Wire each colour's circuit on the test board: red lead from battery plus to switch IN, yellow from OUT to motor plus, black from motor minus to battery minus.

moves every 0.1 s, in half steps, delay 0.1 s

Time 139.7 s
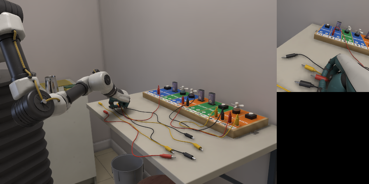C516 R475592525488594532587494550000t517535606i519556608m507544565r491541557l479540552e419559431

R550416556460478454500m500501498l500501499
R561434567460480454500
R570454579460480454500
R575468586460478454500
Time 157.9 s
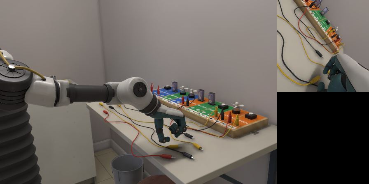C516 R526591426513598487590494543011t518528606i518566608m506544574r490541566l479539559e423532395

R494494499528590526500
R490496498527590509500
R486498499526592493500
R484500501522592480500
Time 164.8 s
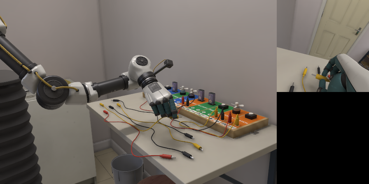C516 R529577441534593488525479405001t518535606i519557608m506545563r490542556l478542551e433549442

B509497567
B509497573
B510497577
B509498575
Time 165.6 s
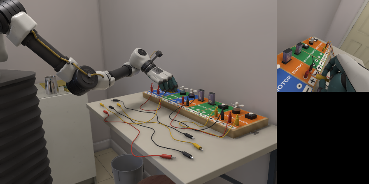C516 R535577519536593502559479422001t518535606i519557608m506545563r490542556l478542551e445549483

B503499523
hold
hold
hold
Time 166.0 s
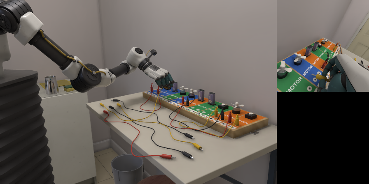C516 R533577530536593504563479425001t518535606i519557608m506545563r490542556l478542551e446549487

hold
hold
R501492474483486503500
R504486448464472507500
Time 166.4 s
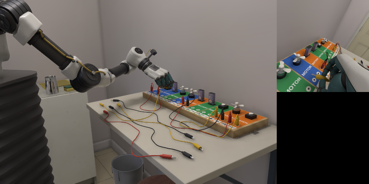C516 R533577530536593504563479426001t518535606i519557608m506545563r490542556l478542551e446549486

R506484428451462509500
R503484429451462509500
R503484431453462509500
R504484438453464509500
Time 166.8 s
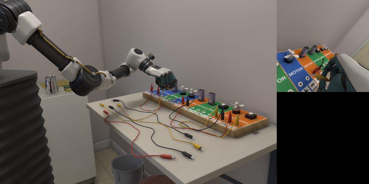C516 R534574514531593480582463456001t518535606i519557608m506545563r490542556l478542551e449549471

R505484450453464509500
R506486467452462507500
R507486493452462507500
R507488518451462509500
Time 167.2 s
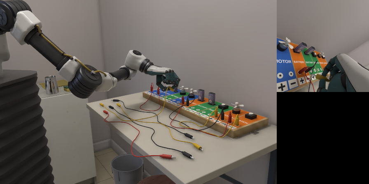C516 R536572506533587462590459486001t518535606i519557608m506545563r490542556l478542551e451547462

R507490548451464509500
R506492564451462509500
R507498571453462509500
R509506561453462509500
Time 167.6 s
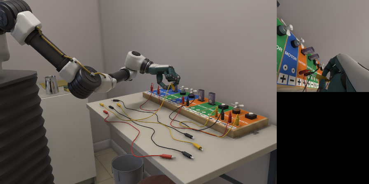C516 R538570515540574445592466521001t518535606i519557608m506545563r490542556l478542551e448550473

R509518549453462509500
R507528536454462507500
R508534524458466508500
R507534516464470505500
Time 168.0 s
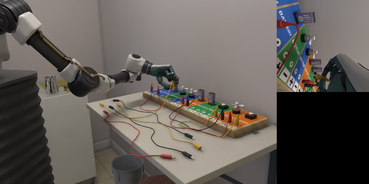C516 R541575524551556435583486554001t518535606i519557608m506545563r490542556l478542551e445551481

R504534511473478505500
R501532506483484503500
R498518502491492502500
R498506500
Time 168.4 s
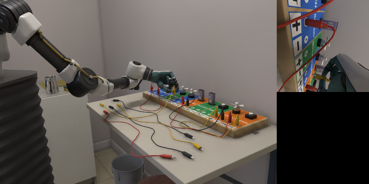C516 R542581526557549434577496564001t518535606i519557608m506545563r490542556l478542551e443552482

hold
hold
hold
R494500499498500502500
R494504499495500505500
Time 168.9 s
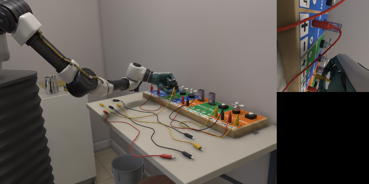C516 R542581526558548434577497564001t518535606i519557608m506545563r490542556l478542551e443552482

R494508499495500505500
R496506499
hold
R498498500
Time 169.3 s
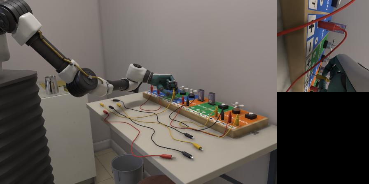C516 R541583526556548433577500564001t518535606i519557608m506545563r490542556l478542551e443552483

R498498500
hold
hold
R498498500t501510495i502489494m500499501r500500501l501500501
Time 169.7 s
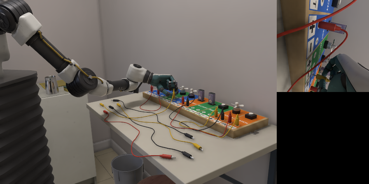C516 R541584526556548433577500564000t518535606i518557608m506545563r490542556l478542551e443552483

R498500500t502517491i504484490
Rt502519489i504482488
R496500499t502518490i504483489m500501499r500501499
Rt502514492i503485491l500500499
Rt502512494i503487492
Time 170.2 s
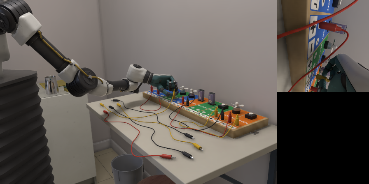C516 R541584526556548433577500564000t517536606i518557608m506545563r490543556l479542551e443552484

Rt502514492i503485490
R498500498t502517490i504483488
R498504498t503519488i505481486
R498508498i504481486
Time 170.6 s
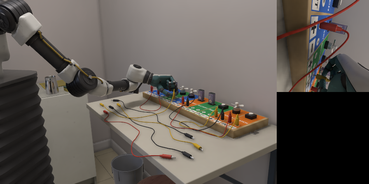C516 R541584526556548433577500564000t517536606i518557608m506545563r490543556l478542551e443552484

R496510499
R496510499
R496512499
R498516498
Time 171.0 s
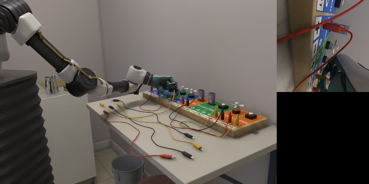C516 R541586526557548433577499564000t516536606i519557608m506545563r490543556l478542551e442552484

R496518497
R496518497
R496520499
R496522497
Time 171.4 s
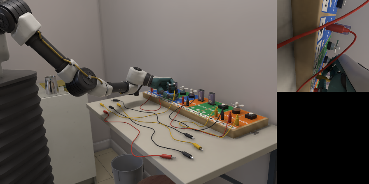C516 R542587526557548433577499564000t516536606i518557608m506545563r490543556l478542551e442552485

R498498500
hold
hold
hold
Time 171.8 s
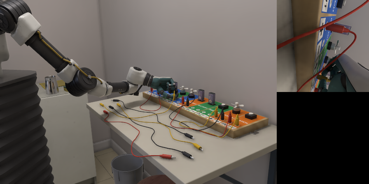C516 R542587526556548433577500564000t516536606i519557608m506545563r490543556l478542551e442553485

hold
hold
R496494499t502511494i502489493
R496492499t500501500i500499500
R489482506t500498500i500502500
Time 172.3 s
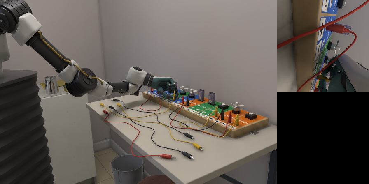C516 R541587526556548433577500564000t516536606i518557608m506545563r490543556l478542551e442553484

R483470515502502500500t500495501i500504500
R475454522507502505500t500493499i499509499m500499502r500499502l500499501
R472446519514502511500t501494501i499507499m500498506r500498504l500498504
R459446514521502516500t501497500i499504500m500498507r500497505l501497504
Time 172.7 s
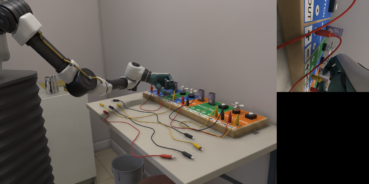C516 R538580529554553435577500564010t516529606i518565608m506544565r490542558l478541552e442553484

R443452509527502519500m500499507r500499506l501499505
R424466506532504524500m500500505
R406478502536504527500m500500504r500500504l500500502
R394492502537504528500l500500502
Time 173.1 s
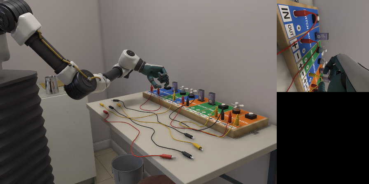C516 R522575531542575449578498562011t517529606i517566608m506543573r490540564l478539557e442554476

R387498503537504528500r500500502
R384502502537504530500l500500502
R384502502537504530500r500500501
R384504502537504530500
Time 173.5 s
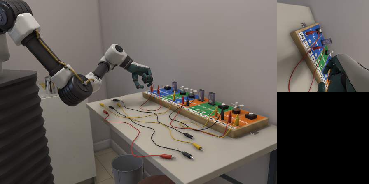C516 R502576532528590466580498560011t517529606i517566608m506543574r490541566l478539559e440555463

R384504502539506530500
R385508502539506530500
R385512504539504530500
R387520505537504530500
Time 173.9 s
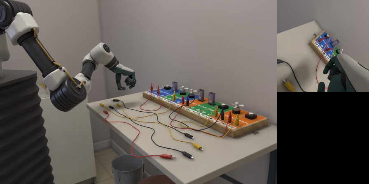C516 R477578534508599493582498558011t517529606i517566608m506543574r490540566l478539559e436556450

R391528504537504530500
R402538504537504530500
R412544503537504528500
R430546503539504528500
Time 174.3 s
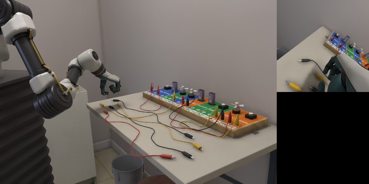C516 R460585535491599514583499555011t517529606i517566608m506543574r490540566l478539559e425557438

R453542503536504527500
R475528501523502519500
hold
hold
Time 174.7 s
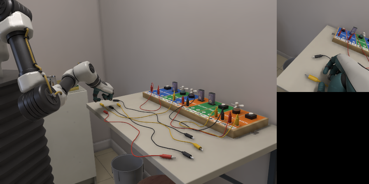C516 R453590535480593531584501554011t517529606i517566608m506543574r490540566l478539559e422554429

R499498504500500500500
hold
R498498502
R496508509t501502500i501497499
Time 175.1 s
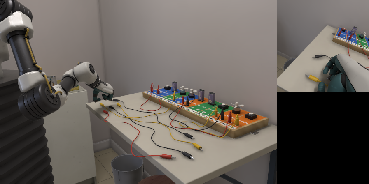C516 R453590536480593531584501554011t517529606i517566608m506543574r490540566l478539559e422554429

R492526523502500498500t501508497i502491496m500501498r500500498l501500498
R488538528t501503499i501496498m500501500r500500499l501500500
R488538522t501509497i501492497m500500498r500500498l501500498
R490526512t500498501i500500501m500500501r500500501l500500501
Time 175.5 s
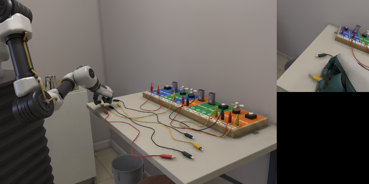C516 R451597540480593532584500554000t518536604i519557605m506544572r490540565l479539558e413560435

R490516500t500504499i500495499m500500499r500500499l500500499
R489508494t499495502i499505503m500500502r500500501l500500502
Rt499497502i498506503r500500501
Rt499496502i499506503
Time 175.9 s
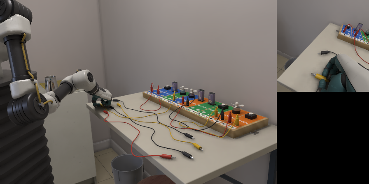C516 R450599539480593532584500554006t517532606i518562608m507543574r490540566l479539560e409561435

Rt500499501i500502501
Ri500499500
hold
hold
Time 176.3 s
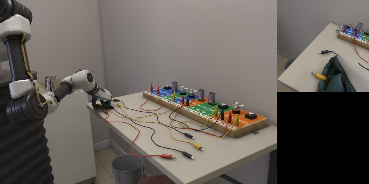C516 R450599539480593532584500554007t517531607i518563608m507543574r490540566l479539560e409561436

R499498504
R499500504
hold
hold
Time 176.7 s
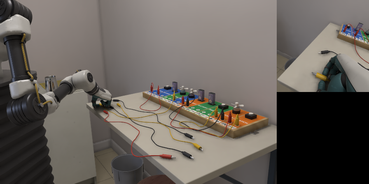C516 R450599539480593532584500554006t517532607i518562608m507543574r490540566l479539560e409561436

R499500504t500505500i501494500
R499502504
Ri501494500
Rt500498499i500499499
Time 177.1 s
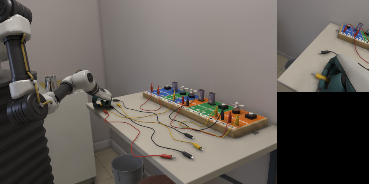C516 R450599539480593532584499554001t518535607i519558609m507543574r490540566l479539560e409561436

Rt500501498i500496497m500500498r500500499l500500499
Rt500505497i501494496m500500497r500500497l500500497
Rt500507497i501494497m500500497l501500497
Ri501493497m500500497r500500497
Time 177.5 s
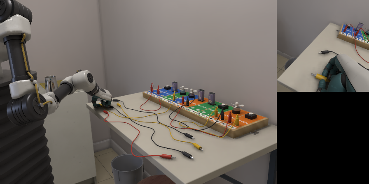C516 R450599539480593532584500554000t518535605i519556607m507544572r490540564l479539557e409561436

Rt501507497m500500497r500500497l501501497
Rm500500497
Rm500500497r500500497l500500498
R502482502493500495500m500500497r500500497l500500498
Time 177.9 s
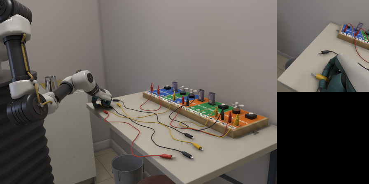C516 R450599539480593532584500554000t518535605i519556607m507544568r491540560l479540555e409561436

R509448506481496482500
R524416515469492470500t500505498i501495498m500500497r499501498l500501498
R539404520462490462500t500504498i501496498r499501498l500501498
R558412525460490462500t500505498i501495498m500501498
